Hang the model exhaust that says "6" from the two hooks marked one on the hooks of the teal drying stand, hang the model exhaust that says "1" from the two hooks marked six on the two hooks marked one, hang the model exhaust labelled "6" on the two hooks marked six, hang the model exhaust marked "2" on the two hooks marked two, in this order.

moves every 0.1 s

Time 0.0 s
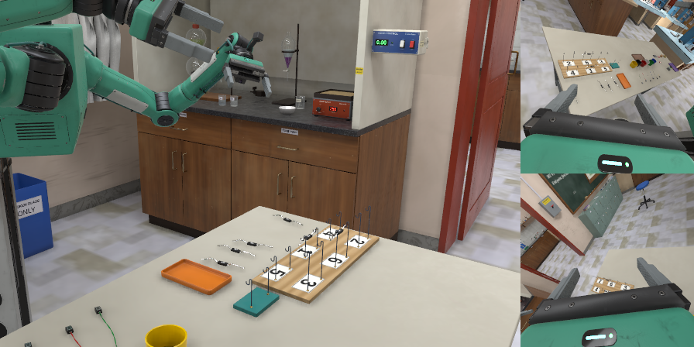C517 R486511464592538508494535406110e358514412 L496551611519549415410474465110e418580688

R498499501 L499499501
R499499501
R500498501500500499500
R503496501501500497500
R506494501501500496500
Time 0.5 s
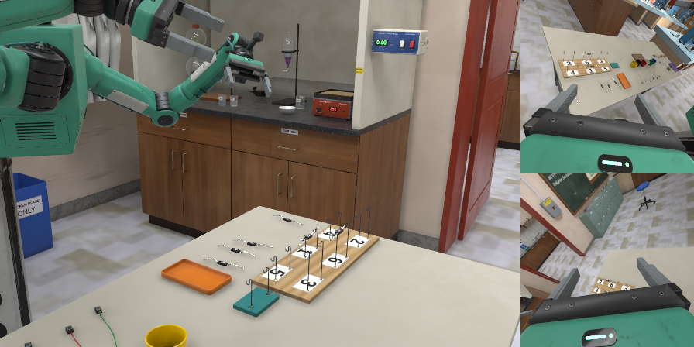C517 R486511464593536509495535407110e358514412 L496551611519549415410474465110e418580688

R510492500501500495500
R513490501502499493500
R515489503502498492500e515502496
R516488504502498491500e516503495
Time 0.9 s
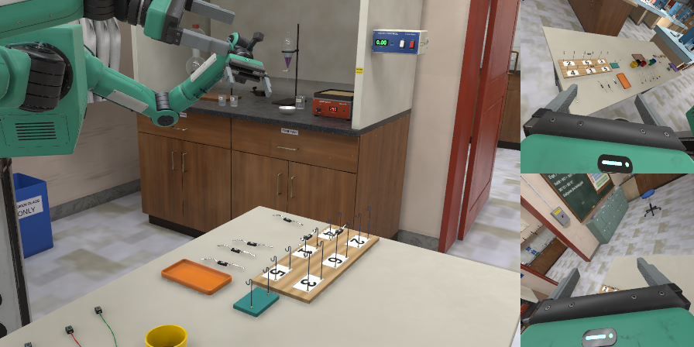C517 R491508465595529510499538407110e363515410 L496551611519549415410474465110e418580688

R518486505503498489500e520505495
R519485507503496488500e520508494
R520486510503495488500e523508494
R521487513503494488500e526508494
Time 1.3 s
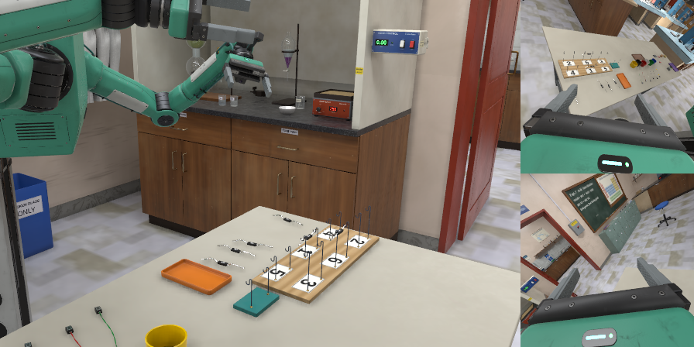C517 R501502467598511517511541410110e371518408 L496551611519549415410474465110e418580688

R520487518503492487500e528508495
R520489522502490487500e531509496
R518492526501488488500e532509497 L498499501
R517496530500486489500e534510498
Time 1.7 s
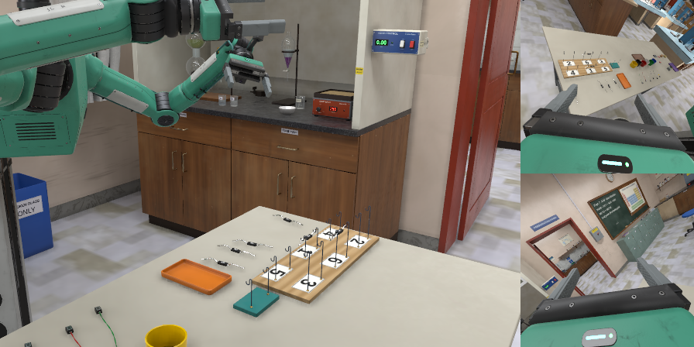C517 R510498476595493531531541414110e383521407 L496551611519549415410474465110e418580688

R515501535500485491500e537513499
R513506540498483492500e537511500
R510512543497482493500e536511501
R508520547495481496500
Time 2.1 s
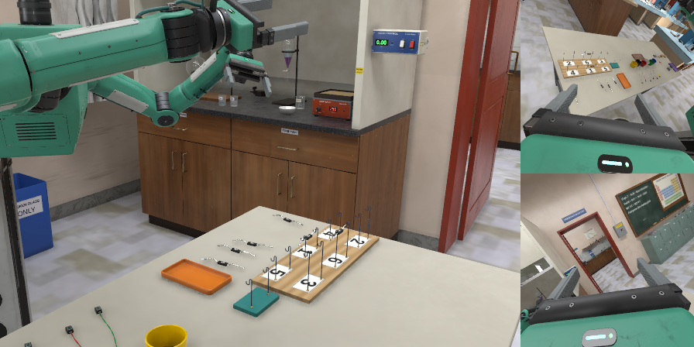C517 R516499490585484550552535422110e398526407 L496551611519549415410474465110e418580688

R505527549493480498500
R503534550490479500500
R501541549488480502500
R499551547486481504500
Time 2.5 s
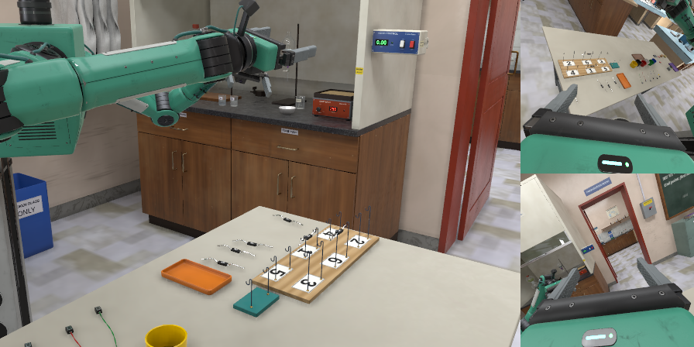C517 R518515513564492576576525440110e413529409 L496551611519549415410474465110e418580688

R497557544484482506500e538516511 Le501501499
R496561540482483507500
R495571540478483509500
R497575535476486510500
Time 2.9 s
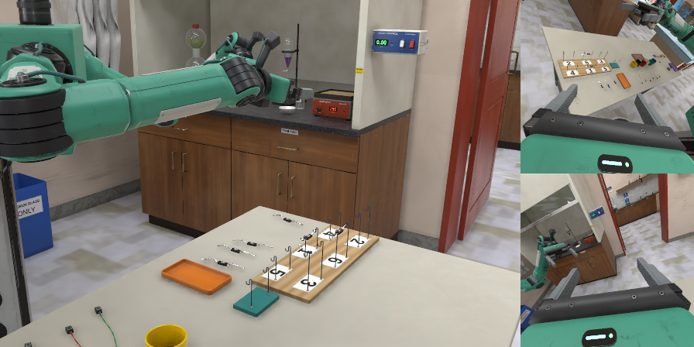C517 R517536528545513588586520453110e428535415 L496551610519549415410474465110e418580688

R499569524477490509500
R499567517476493508500
R500565511476495507500 L498499500
R502561506476497506500e529509519
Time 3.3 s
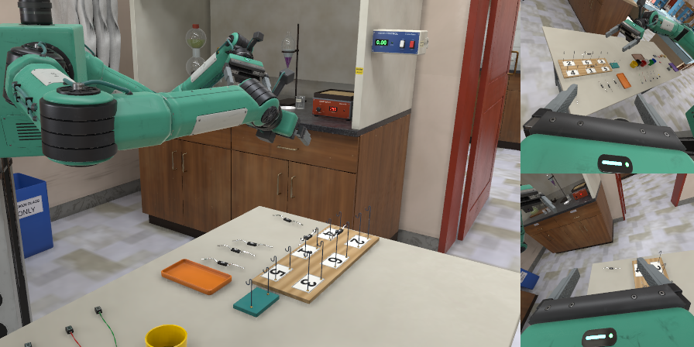C517 R518569538529551581590515459110e441538422 L496551611519549415410474465110e418580688

R504557502476499505500e528510520
R507552499476501503500e526510520
R508547496477503501500
R509540494479504500500
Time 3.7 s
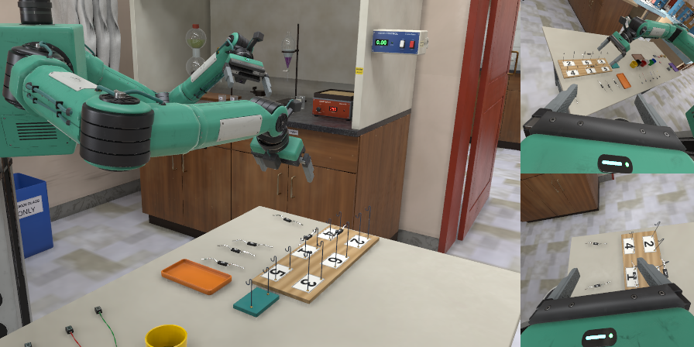C517 R520590538526574562589507455110e451542429 L496551611519549415410474465110e418580688

R510534492481504499500
R511528492482505498500
R511523492484505497500
R511518493486505496500
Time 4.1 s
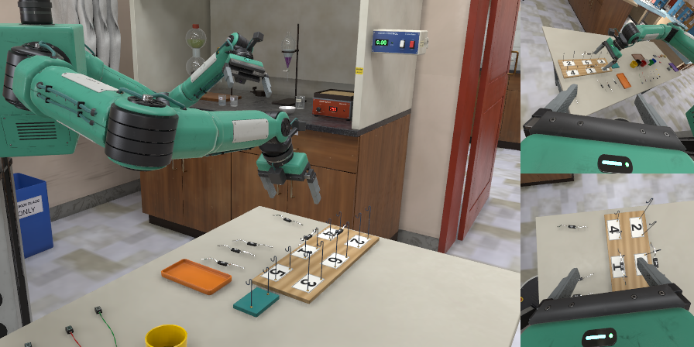C517 R526606534532588536586490449110e458544436 L496551611519549415410474465110e418580688

R509514493488504496500
R508510495490504497500
R507507495492504497500
R505505497494503497500
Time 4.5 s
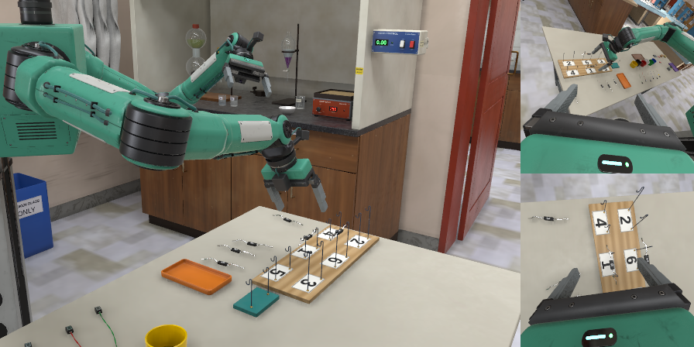C517 R530611532538590521582478446110e462545441 L496551611519549415410474465110e418580688

R503503498496501498500
hold
hold
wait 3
R498498501
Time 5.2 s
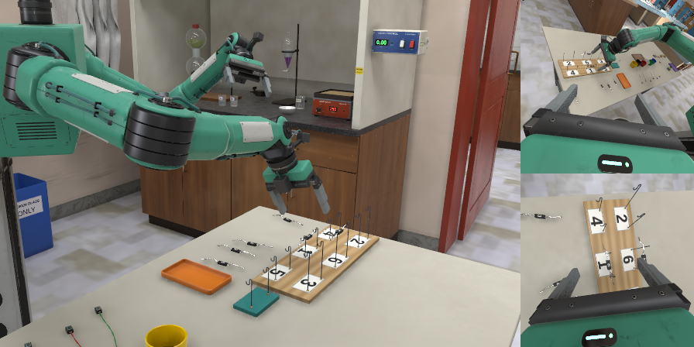C517 R531612531539590517581475446110e463545442 L496551611519549415410474465110e418580688

hold
hold
R499499500500501499460
R499502500500500499460
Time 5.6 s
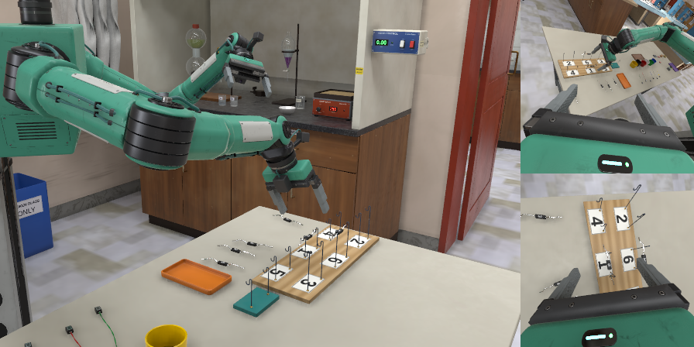C517 R531612531540590517580475446097e463545442 L496551611519549415410474465110e418580688

R500506499500500500460
R502513498500500500460
R503519498500500500473
R503522497
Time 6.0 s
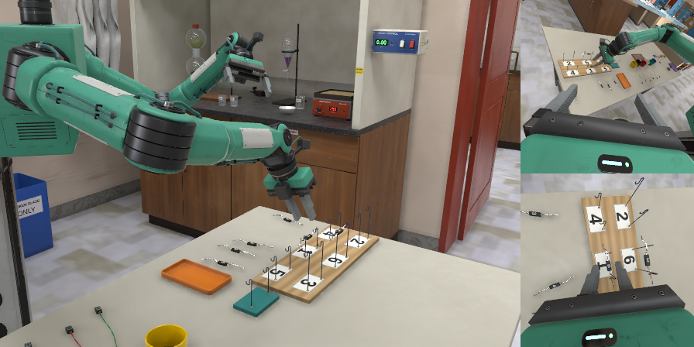C517 R532617531540590517580475446030e463548442 L496551611519549415410474465110e418580688

R503521497500499500500
R503518497
R502516498
R502512499
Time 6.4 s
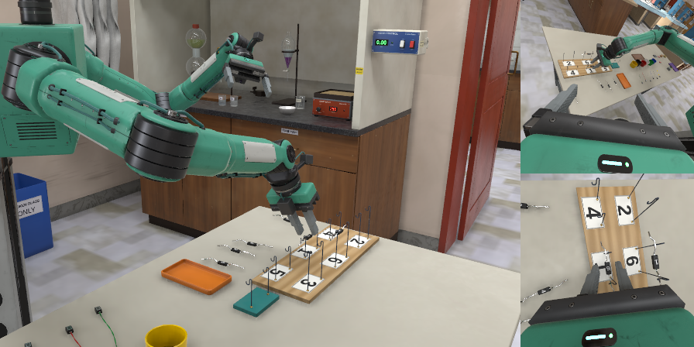C517 R534625529539590518581475447030e464551444 L496551611519549415410474465110e418580688

R501510499
R500506499
R500502499
R500500500
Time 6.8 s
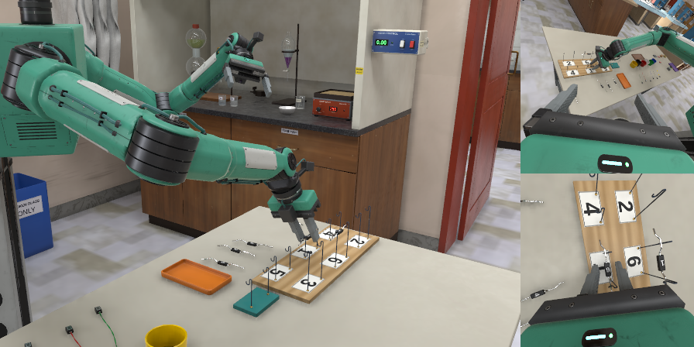C517 R535629529540590518581475447030e464552444 L496551611519549415410474465110e418580688

hold
hold
R499499500500500499477
hold
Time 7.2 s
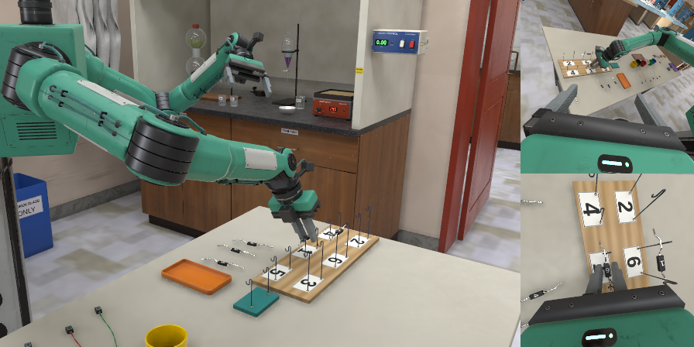C517 R535629529540590518581474447010e464552444 L496551611519549415410474465110e418580688

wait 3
R499498501500500500497
hold
hold
R498499500
hold
R499495500
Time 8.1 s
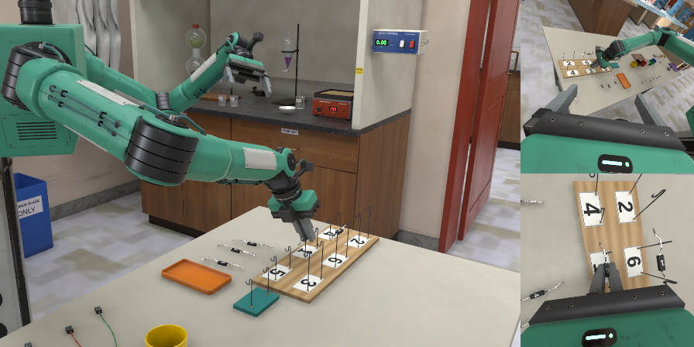C517 R535629529540590518581474447009e464552444 L496551611519549415410474465110e418580688

R498489500
R495482497
R491477492
R484478479
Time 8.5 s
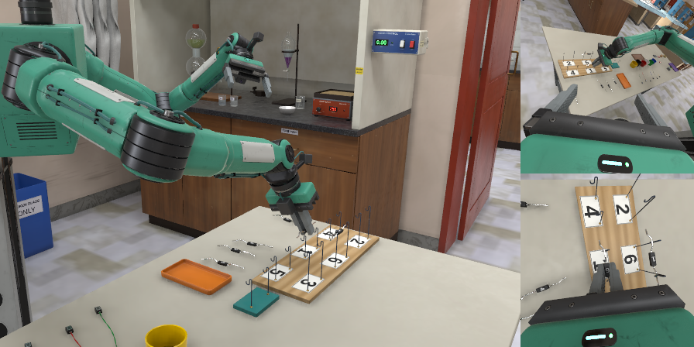C517 R534624528540590518581474447009e462550441 L496551611519549415410474465110e418580688

R478483467
R474489459e470486469
R472494458
R472497457
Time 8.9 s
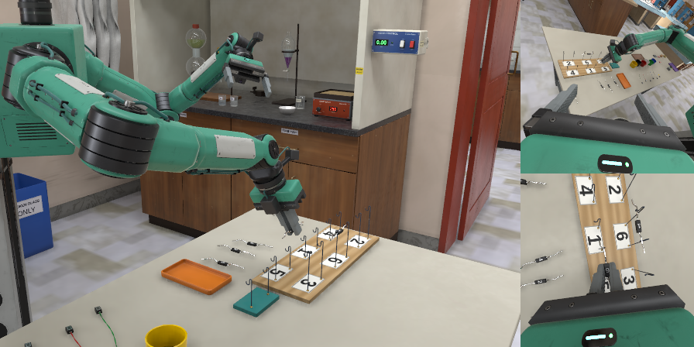C517 R523618511541590518581474447009e449544428 L496551611519549415410474465110e418580688

R472499457
R472499456
R472499456499500501500
R473500458
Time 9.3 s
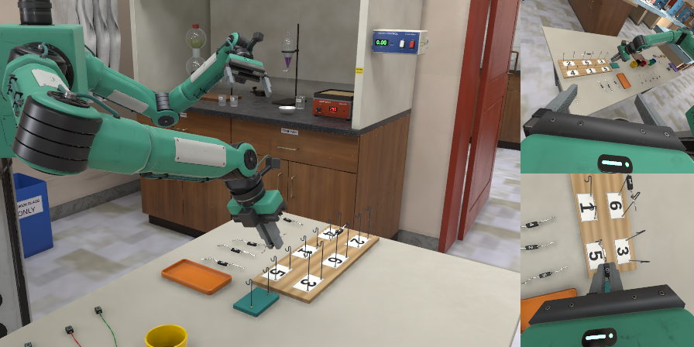C517 R514618495540590518581474447009e431539416 L496551611519549415410474465110e418580688

R475500461
R479501467
R483502474
R489503484
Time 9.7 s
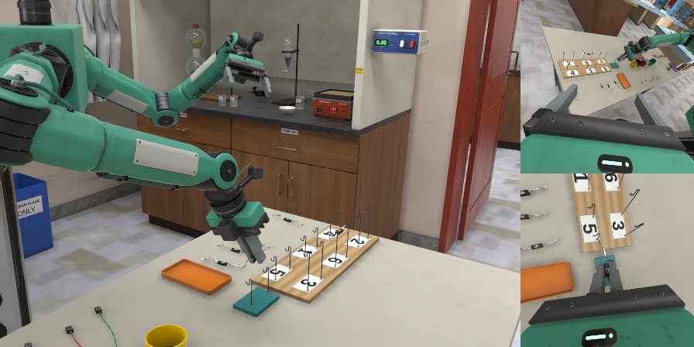C517 R504619478540590517581474447009e417534410 L496551610519549415410474465110e418580688

R493504490
R496504496
hold
R499501501
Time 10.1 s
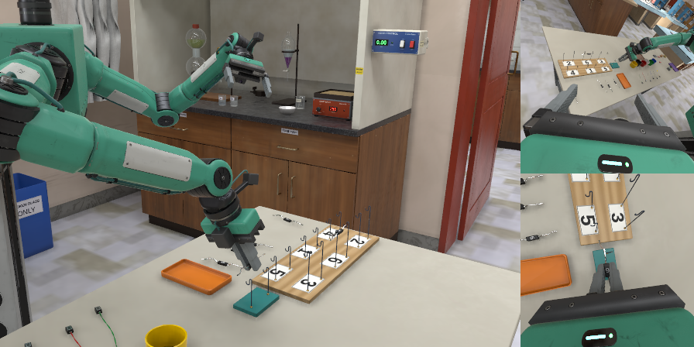C517 R502620475540590517581475447009e415534410 L496551611519549415410474465110e418580688

hold
hold
hold
R500501500
R502504499
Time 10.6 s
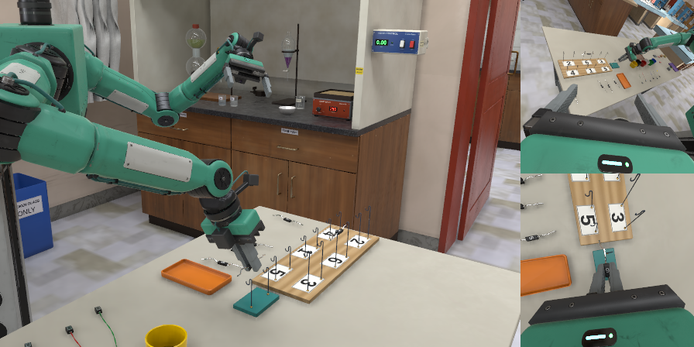C517 R502621476540590517581475447009e416534410 L496551610519549415410474465110e418580688

R504508498
R504511498
R503511498
R501509499
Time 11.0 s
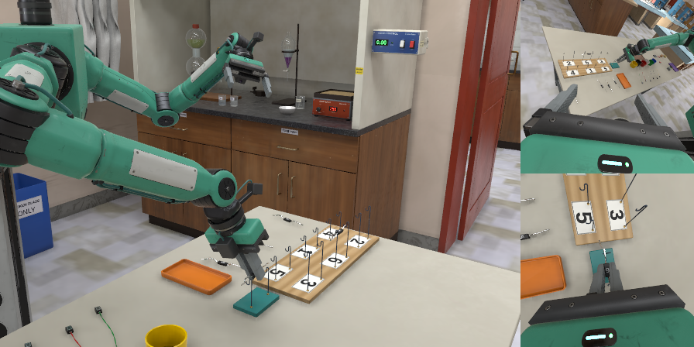C517 R504626474539590517581475447009e418535411 L496551611519549415410474465110e418580688

R499506500
R499503500
hold
R499499501
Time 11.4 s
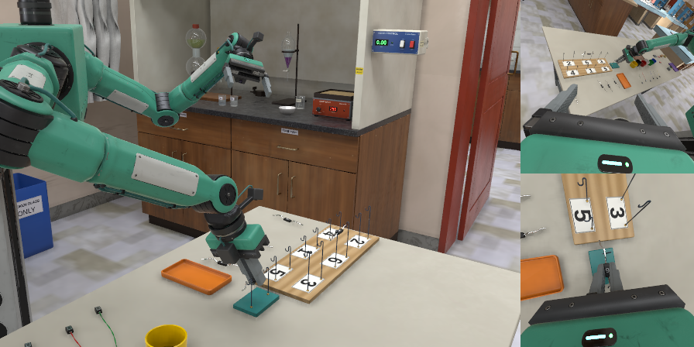C517 R505628474540590517581475447009e419536411 L496551610519549415410474465110e418580688

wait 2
R499500501
R499500500500499500521
R499500500
hold
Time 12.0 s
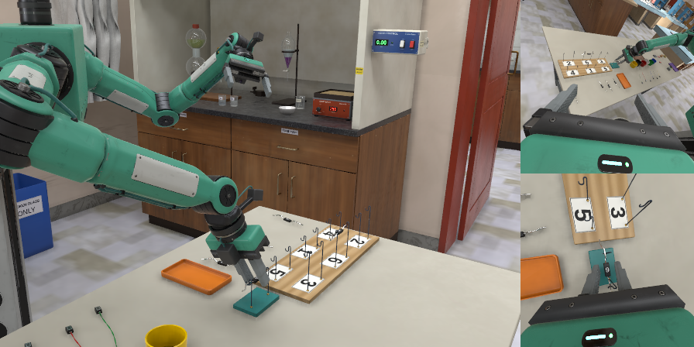C517 R505628474539590517581475448030e419536411 L496551611519549415410474465110e418580688

hold
hold
hold
R499493501
R499486501
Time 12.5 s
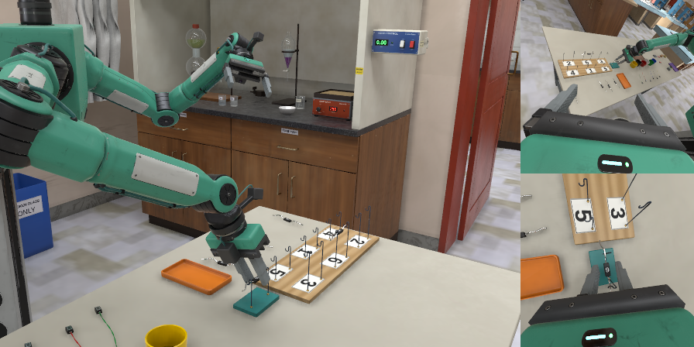C517 R505627474539590518581475448030e419536411 L496551610519549415410474465110e418580688

R501475503
R505466507501500499500
R514464516
R523468524501500500500
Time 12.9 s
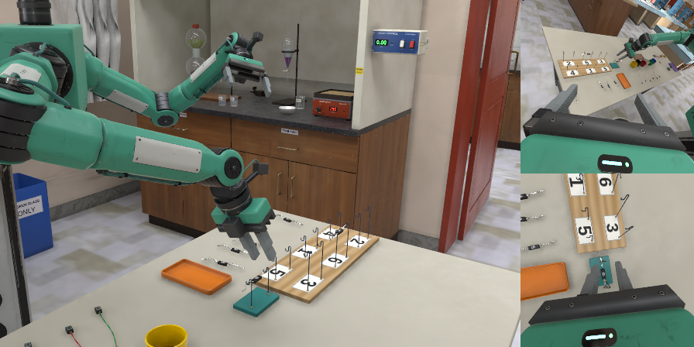C517 R507615477540590518581474447030e418534411 L496551610519549415410474465110e418580688

R532477532502500501500
R536486535e544509518
R538493538502500500500
R538496538
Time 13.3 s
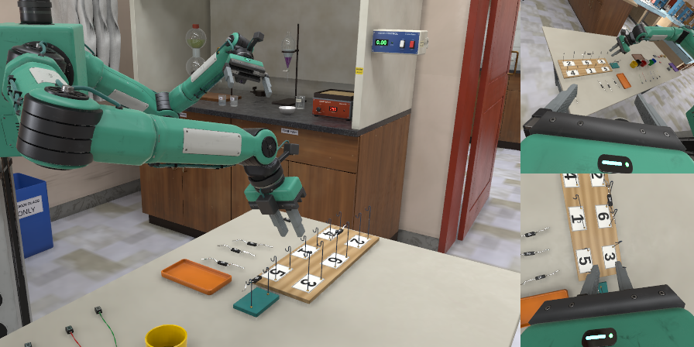C517 R524609493539590521581477447030e434538418 L496551610519549415410474465110e418580688

R536499538501500500500
R537498538502500499500
R537499538e541508532
R535500536501500499500e538507533
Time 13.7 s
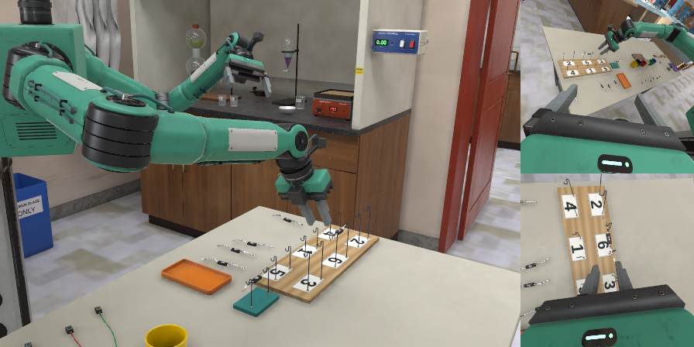C517 R540609509539589523582478446030e451543430 L496551610519549415410474465110e418580688

R530500530501500500500e532505530
R523501524
R516502516
R509503510
